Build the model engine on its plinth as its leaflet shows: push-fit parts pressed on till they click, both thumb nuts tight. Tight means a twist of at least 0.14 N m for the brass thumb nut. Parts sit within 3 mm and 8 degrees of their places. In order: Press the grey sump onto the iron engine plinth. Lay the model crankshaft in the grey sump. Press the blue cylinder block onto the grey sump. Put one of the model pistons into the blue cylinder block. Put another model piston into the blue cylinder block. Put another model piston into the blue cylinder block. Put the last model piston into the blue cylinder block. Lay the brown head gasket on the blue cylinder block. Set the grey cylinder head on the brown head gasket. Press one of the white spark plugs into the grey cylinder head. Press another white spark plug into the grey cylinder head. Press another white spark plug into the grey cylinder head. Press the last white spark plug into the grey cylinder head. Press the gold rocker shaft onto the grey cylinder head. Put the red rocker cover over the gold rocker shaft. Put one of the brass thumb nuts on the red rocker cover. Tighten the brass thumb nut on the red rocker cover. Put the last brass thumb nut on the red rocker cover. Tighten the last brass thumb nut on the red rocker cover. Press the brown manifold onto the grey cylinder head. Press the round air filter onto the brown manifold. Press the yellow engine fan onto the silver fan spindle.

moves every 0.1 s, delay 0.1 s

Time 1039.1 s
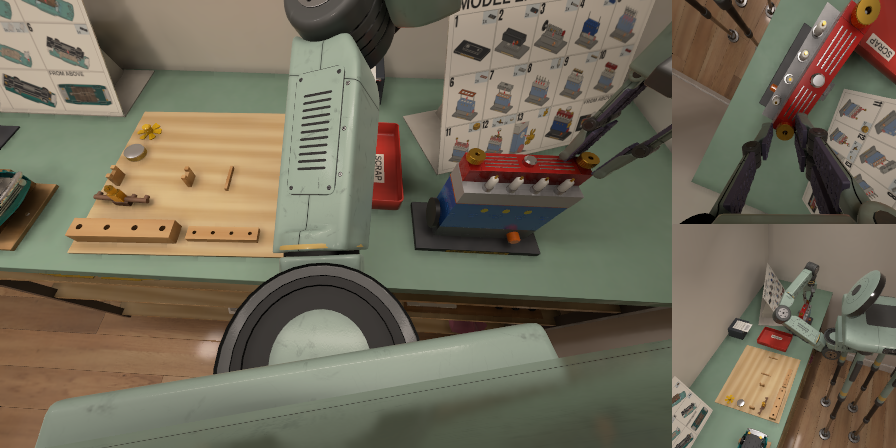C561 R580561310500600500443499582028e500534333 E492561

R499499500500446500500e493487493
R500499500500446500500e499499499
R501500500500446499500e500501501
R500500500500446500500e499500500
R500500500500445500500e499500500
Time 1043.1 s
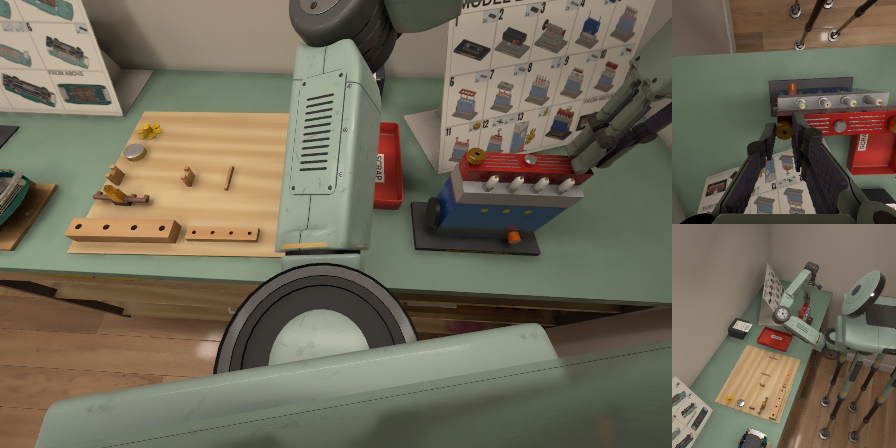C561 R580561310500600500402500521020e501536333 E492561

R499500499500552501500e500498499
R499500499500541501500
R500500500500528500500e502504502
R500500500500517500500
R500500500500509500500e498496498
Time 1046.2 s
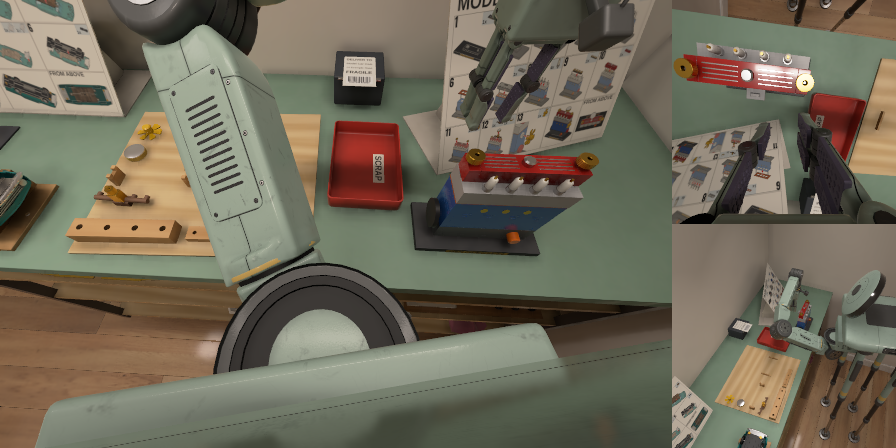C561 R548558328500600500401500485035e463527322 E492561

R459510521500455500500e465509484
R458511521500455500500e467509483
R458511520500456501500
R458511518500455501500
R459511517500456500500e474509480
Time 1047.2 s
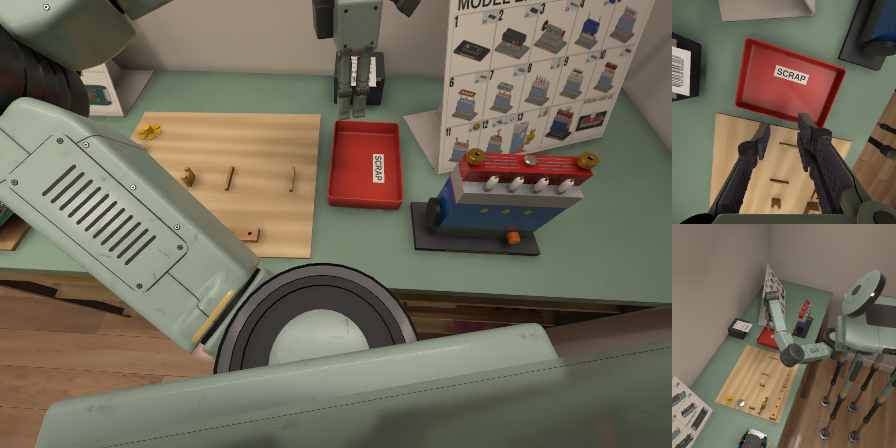C561 R501570348501600499529499404035e430530296 E492561

R456511511500456500500e485501475
R454510509500455500500e485504477
R453510507500455501500e485510480
R454511506500456501500
R453510503500455500500
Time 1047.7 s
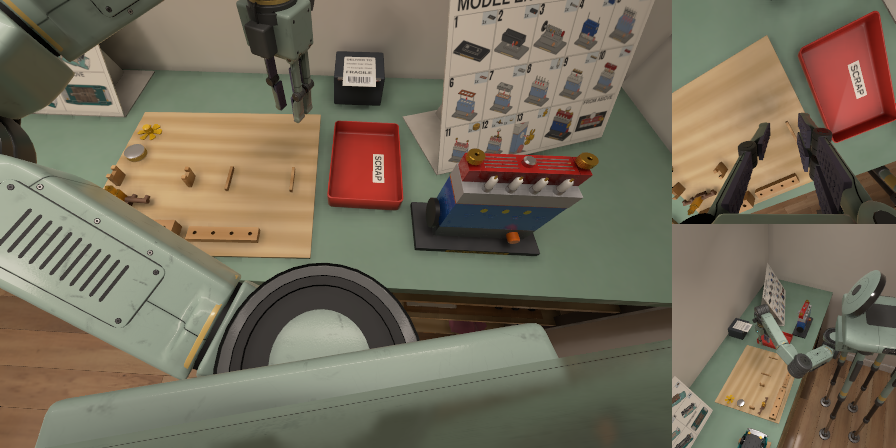C561 R476576353501600500591499459035e421535284 E492561

R453508501500455500500e492497474
R454508499500456501500e489509480
R453508497500455501500e490508479
R455507493500456501500e494499475
R455506490500455501500
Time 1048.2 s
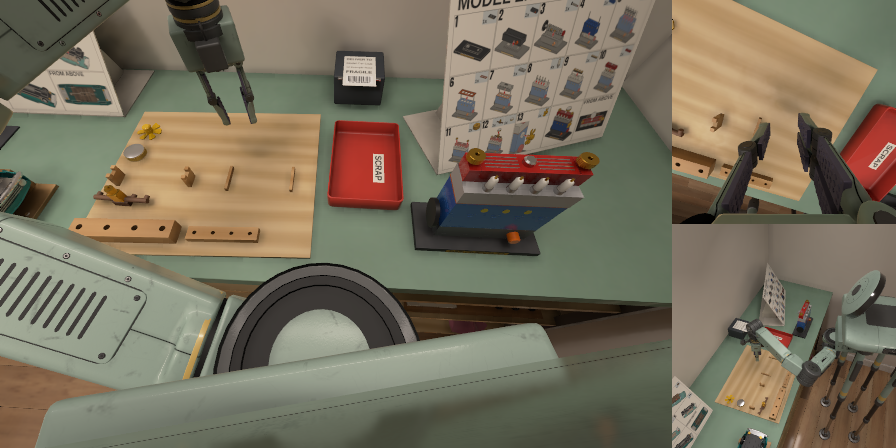C561 R450581353501600500590499543035e416536271 E492561

R455505489500456501500e494505477
R456505486500456500500e493510478
R456505483500456500500e496502475
R457503480500455501500e500494473
R458502477500455501500e497504475
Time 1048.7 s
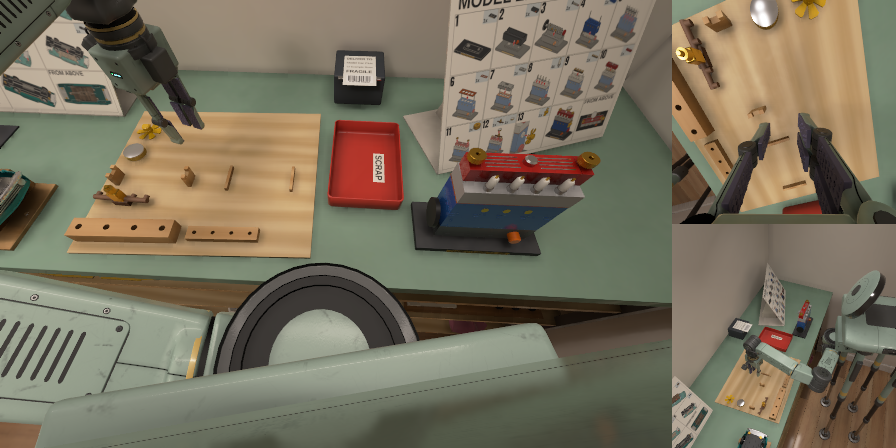C561 R425584346501600500527499596035e413537257 E492561

R459501475500455500500e497508475
R461501472500455500500e500502473
R463500470499455501500
R467500470499457501500e502501474
R470500470500460500500e500507476
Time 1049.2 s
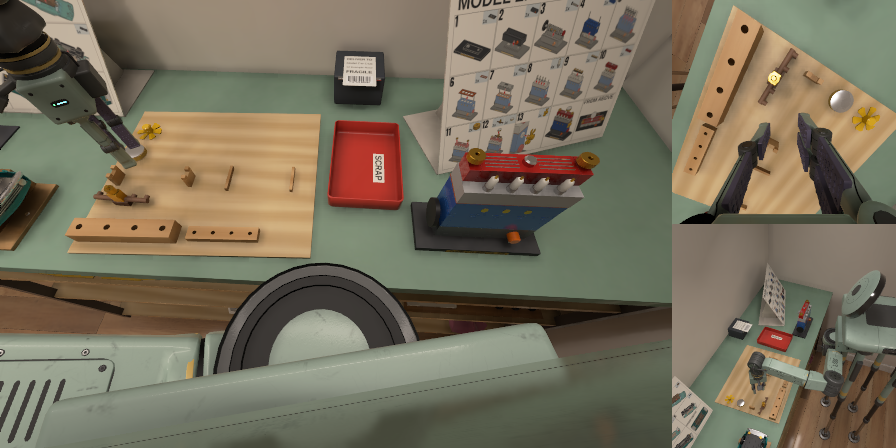C561 R403585332500600500444500583035e413537243 E492561

R477501475500468500500e501505480
R486501483500479500500e503499487
R493503492499490500500
R498504498499497500500
hold
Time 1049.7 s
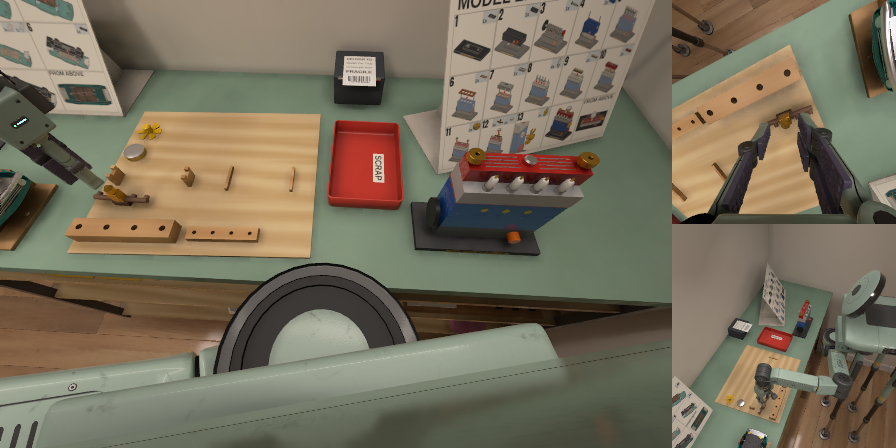C561 R392585320500600500411500545035e414539234 E492561

hold
R500500500
hold
hold
R500501500500495501500
R500503500500490501500
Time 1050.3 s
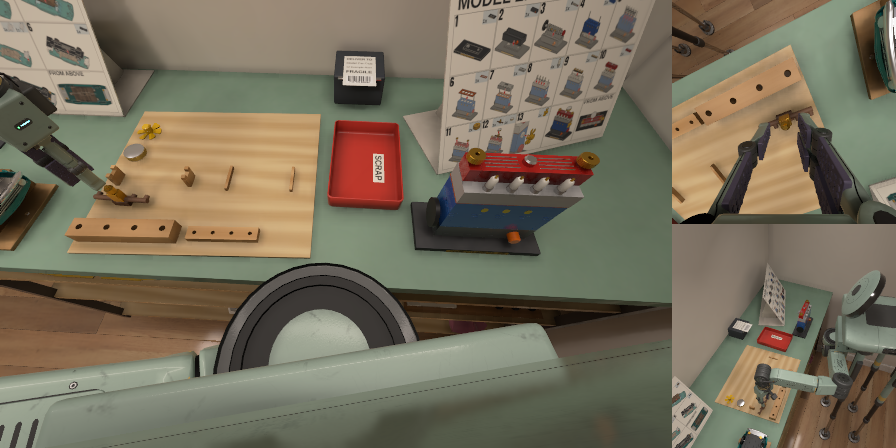C561 R393586321500600500410500544035e414539234 E492561

R501504499500486500500
R501505499501484500500
R501506500501482500500
R501508500500483500500
R500517500500489500500
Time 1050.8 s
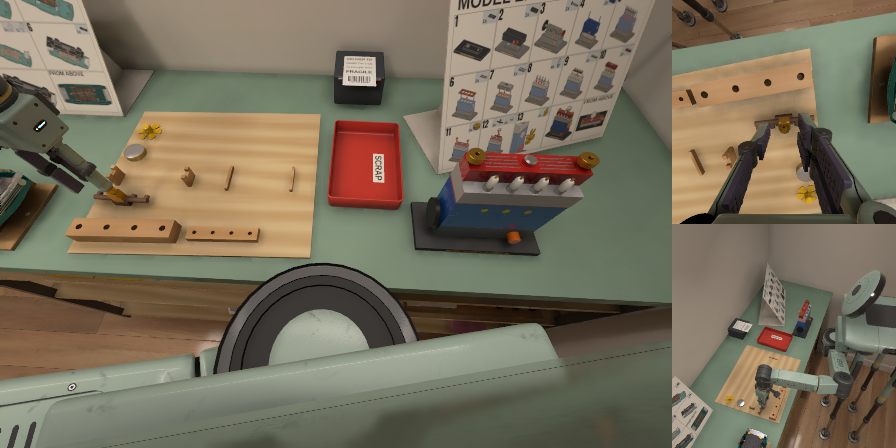C561 R393589320499600500401499517035e415537233 E492561

R500526500500495500500
R500525500
R500518500
R500508500
R500502500
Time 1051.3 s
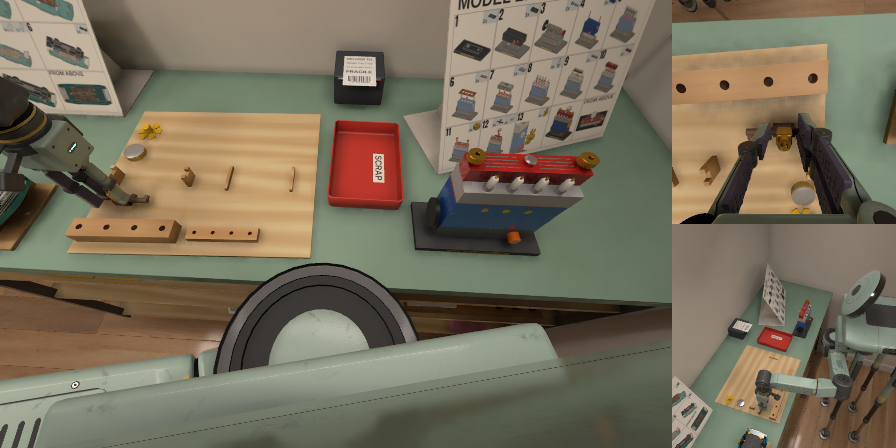C561 R393600320499600500400499509035e414541232 E492561

hold
R500500500500500500465
hold
hold
hold
hold
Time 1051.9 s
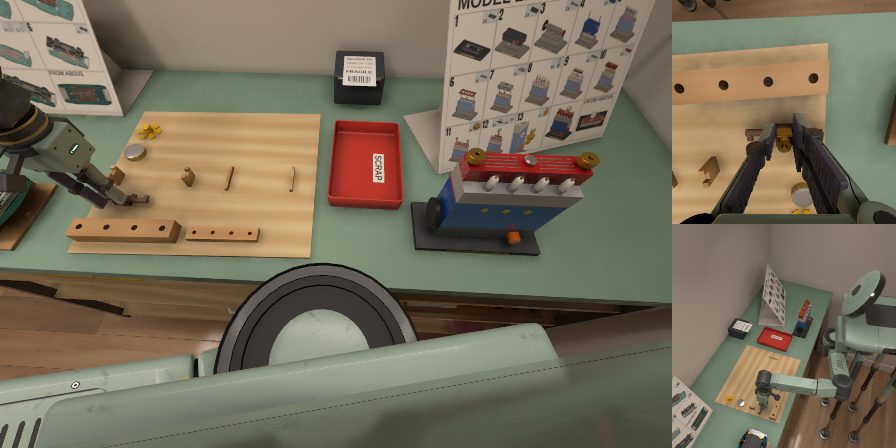C561 R393600320499600500400499509020e414541232 E492561

hold
hold
hold
R500496500
R500488500
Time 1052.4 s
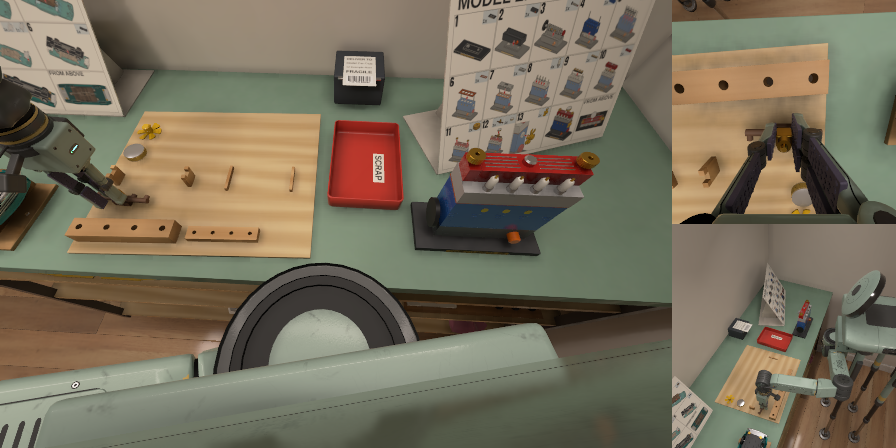C561 R393600320499600500400499509019e414541232 E492561

R500484500
R500485500
R500489500
hold
hold
